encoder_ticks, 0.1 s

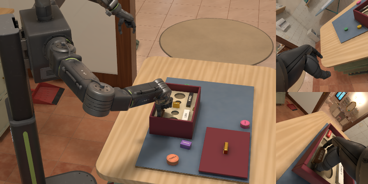R joints 82 85 -100 111 108 -43 -44, 429 -322 78, 0 0 -100, 54 84 0, 37, tips 13 7 105, 13 75 106, 5 38 53, -9 36 47, -19 35 43. L joints 98 67 -91 131 66 -70 56, 464 198 212, 0 0 -100, -98 22 0, 32, tips 13 -8 104, 12 -70 106, 5 -37 62, -9 -34 55, -18 -33 50. Torso joints 746. Base. Camera -162 -1744 1180, 28 79 -54, 94 -34 -2
2979,3012,910,3313,3278,1558,1547,37,13,7,105,13,75,106,5,38,53,-9,36,47,-19,35,43,3159,2809,1008,3537,2795,1253,2690,32,13,-8,104,12,-70,106,5,-37,62,-9,-34,55,-18,-33,50,746,0,0,2048

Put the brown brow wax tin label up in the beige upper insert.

2979,3012,910,3314,3278,1558,1548,39,13,6,105,13,76,106,5,38,53,-9,34,47,-18,35,43,3159,2809,1008,3537,2795,1253,2690,32,12,-8,104,12,-70,106,5,-37,62,-9,-34,54,-17,-33,50,746,0,0,2048
